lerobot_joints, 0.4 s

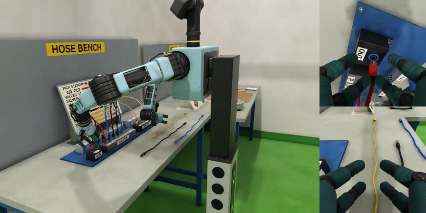R joints 83 4 -144 92 83 -103 -85, 344 -259 83, 1 -92 -40, -100 -1 0, 20, tips 19 -18 131, 19 18 131, -19 18 131, -19 -18 131. L joints 69 63 -94 93 96 -51 -136, 488 264 92, 13 -36 -93, 94 34 0, 41, tips 19 28 131, 19 -28 131, -19 -9 131, -19 10 132. Torso joints 836. Base. Camera -324 1145 574, 42 -87 -25, -90 -43 -2
{"right_j1.pos": 82.9, "right_j2.pos": 3.5, "right_j3.pos": -143.6, "right_j4.pos": 91.8, "right_j5.pos": 83.3, "right_j6.pos": -103.3, "right_j7.pos": -84.6, "right_grip.pos": 18, "right_thumb_x.pos": 18.6, "right_thumb_y.pos": -18.2, "right_thumb_z.pos": 131.3, "right_index_x.pos": 18.6, "right_index_y.pos": 17.6, "right_index_z.pos": 131.0, "right_middle_x.pos": -18.6, "right_middle_y.pos": 18.3, "right_middle_z.pos": 130.7, "right_ring_x.pos": -18.6, "right_ring_y.pos": -18.1, "right_ring_z.pos": 131.3, "left_j1.pos": 68.7, "left_j2.pos": 63.3, "left_j3.pos": -94.2, "left_j4.pos": 93.3, "left_j5.pos": 95.6, "left_j6.pos": -50.9, "left_j7.pos": -136.4, "left_grip.pos": 36, "left_thumb_x.pos": 18.6, "left_thumb_y.pos": 28.5, "left_thumb_z.pos": 131.1, "left_index_x.pos": 18.6, "left_index_y.pos": -28.5, "left_index_z.pos": 131.1, "left_middle_x.pos": -18.6, "left_middle_y.pos": -9.1, "left_middle_z.pos": 131.3, "left_ring_x.pos": -18.6, "left_ring_y.pos": 10.0, "left_ring_z.pos": 131.6, "t1.pos": 836.4, "forward.pos": 0.0, "left.pos": 0.0, "turn_left.pos": 0.0}

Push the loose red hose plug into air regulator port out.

{"right_j1.pos": 82.9, "right_j2.pos": 3.5, "right_j3.pos": -143.6, "right_j4.pos": 91.6, "right_j5.pos": 83.3, "right_j6.pos": -103.3, "right_j7.pos": -84.7, "right_grip.pos": 18, "right_thumb_x.pos": 18.6, "right_thumb_y.pos": -17.6, "right_thumb_z.pos": 131.4, "right_index_x.pos": 18.6, "right_index_y.pos": 17.7, "right_index_z.pos": 131.3, "right_middle_x.pos": -18.6, "right_middle_y.pos": 18.4, "right_middle_z.pos": 130.7, "right_ring_x.pos": -18.6, "right_ring_y.pos": -18.6, "right_ring_z.pos": 131.0, "left_j1.pos": 67.5, "left_j2.pos": 62.9, "left_j3.pos": -94.3, "left_j4.pos": 91.7, "left_j5.pos": 96.0, "left_j6.pos": -50.1, "left_j7.pos": -137.8, "left_grip.pos": 36, "left_thumb_x.pos": 18.6, "left_thumb_y.pos": 28.5, "left_thumb_z.pos": 131.0, "left_index_x.pos": 18.6, "left_index_y.pos": -28.0, "left_index_z.pos": 131.0, "left_middle_x.pos": -18.6, "left_middle_y.pos": 7.5, "left_middle_z.pos": 123.4, "left_ring_x.pos": -18.6, "left_ring_y.pos": -6.9, "left_ring_z.pos": 123.4, "t1.pos": 836.2, "forward.pos": -0.1, "left.pos": 0.2, "turn_left.pos": 0.0}
